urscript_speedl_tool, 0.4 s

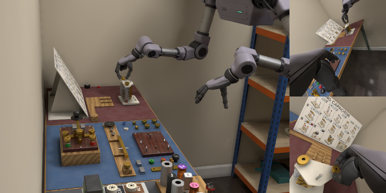R -91 590 1925, -5 100 1, -100 -5 5, 20, tips 12 29 124, 22 67 126, 5 61 125, -12 43 56, -28 40 51. L 314 532 1423, -5 100 2, 91 5 -41, 96, tips 15 12 123, 26 -105 124, 5 -106 125, -16 -106 122, -40 -102 103. Base. Camera 721, 2 34 94, 100 -5 0

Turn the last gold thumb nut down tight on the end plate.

speedl(in_tool([-0.002, 0.000, 0.000, 0.00, 0.00, 0.00]), a=5) # right
rq_move(159) # right
set_thumb([0.005, -0.013, 0.003]) # right
set_index([0.003, 0.008, 0.000]) # right
set_middle([0.000, 0.025, 0.003]) # right
set_ring([0.000, -0.005, 0.019]) # right
set_little([0.000, -0.005, 0.017]) # right
speedl(in_tool([0.000, 0.000, 0.000, 0.00, 0.00, 0.00]), a=5) # left
rq_move(0) # left
set_thumb([0.000, 0.000, 0.000]) # left
set_index([0.000, 0.000, 0.000]) # left
set_middle([0.000, 0.000, 0.000]) # left
set_ring([0.000, 0.000, 0.000]) # left
set_little([0.000, 0.000, 0.000]) # left
set_base([0.000, 0.000, 0.000])
